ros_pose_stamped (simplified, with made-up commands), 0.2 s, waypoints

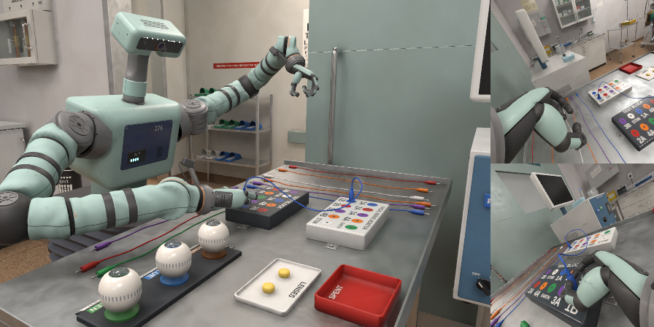R 483 -36 923, -21 95 -24, 98 21 -4, 0, tips 17 32 89, 15 49 91, 5 38 52. L 483 299 1141, 0 -43 -90, -100 0 0, 12, tips 14 -22 90, 14 -56 92, 5 -37 62. Base. Camera 951 -789 1194, -51 83 -21, 85 52 0
right_pose: {position: {x: 0.4828, y: -0.0359, z: 0.9228}, orientation: {x: -0.507, y: -0.604, z: -0.375, w: 0.488}}
right_gripper: {position: 0.0000}
right_thumb: {thumb_x: 0.0168, thumb_y: 0.0316, thumb_z: 0.0895}
right_index: {index_x: 0.0154, index_y: 0.0490, index_z: 0.0905}
right_middle: {middle_x: 0.0052, middle_y: 0.0384, middle_z: 0.0524}
left_pose: {position: {x: 0.4832, y: 0.2988, z: 1.1412}, orientation: {x: 0.689, y: -0.689, z: 0.158, w: 0.157}}
left_gripper: {position: 0.0116}
left_thumb: {thumb_x: 0.0142, thumb_y: -0.0223, thumb_z: 0.0900}
left_index: {index_x: 0.0144, index_y: -0.0561, index_z: 0.0917}
left_middle: {middle_x: 0.0052, middle_y: -0.0367, middle_z: 0.0621}
base: {forward: 0.0000, left: 0.0000, turn_left: 0.000}

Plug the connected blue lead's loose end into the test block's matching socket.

right_pose: {position: {x: 0.4844, y: -0.0352, z: 0.9188}, orientation: {x: -0.506, y: -0.601, z: -0.376, w: 0.491}}
right_gripper: {position: 0.0001}
right_thumb: {thumb_x: 0.0157, thumb_y: 0.0401, thumb_z: 0.0857}
right_index: {index_x: 0.0172, index_y: 0.0389, index_z: 0.0846}
right_middle: {middle_x: 0.0052, middle_y: 0.0384, middle_z: 0.0518}
left_pose: {position: {x: 0.4832, y: 0.2990, z: 1.1410}, orientation: {x: 0.689, y: -0.689, z: 0.158, w: 0.157}}
left_thumb: {thumb_x: 0.0142, thumb_y: -0.0218, thumb_z: 0.0900}
left_index: {index_x: 0.0139, index_y: -0.0559, index_z: 0.0916}
left_middle: {middle_x: 0.0052, middle_y: -0.0368, middle_z: 0.0616}
base: {forward: 0.0002, left: -0.0001, turn_left: -0.001}
